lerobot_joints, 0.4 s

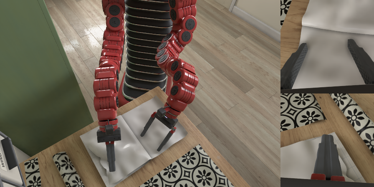R joints -20 21 6 13 11 -21 173, 873 18 863, 77 24 -59, 31 -95 3, 0. L joints 35 11 -30 23 -19 -34 128, 729 138 815, 59 -38 -71, -53 -85 0, 80. Torso joints 542. Camera 1039 149 1595, -56 -11 -82, -19 98 0
{"right_j1.pos": -19.8, "right_j2.pos": 21.1, "right_j3.pos": 5.8, "right_j4.pos": 12.9, "right_j5.pos": 10.6, "right_j6.pos": -20.5, "right_j7.pos": 172.6, "right_grip.pos": 0, "left_j1.pos": 35.1, "left_j2.pos": 11.2, "left_j3.pos": -30.0, "left_j4.pos": 22.9, "left_j5.pos": -19.0, "left_j6.pos": -33.7, "left_j7.pos": 128.3, "left_grip.pos": 100, "t1.pos": 542.3}

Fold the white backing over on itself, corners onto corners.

{"right_j1.pos": -21.5, "right_j2.pos": 21.6, "right_j3.pos": 5.4, "right_j4.pos": 10.6, "right_j5.pos": 8.5, "right_j6.pos": -18.4, "right_j7.pos": 173.2, "right_grip.pos": 0, "left_j1.pos": 35.3, "left_j2.pos": 11.2, "left_j3.pos": -29.8, "left_j4.pos": 22.5, "left_j5.pos": -19.3, "left_j6.pos": -33.5, "left_j7.pos": 128.6, "left_grip.pos": 100, "t1.pos": 541.8}
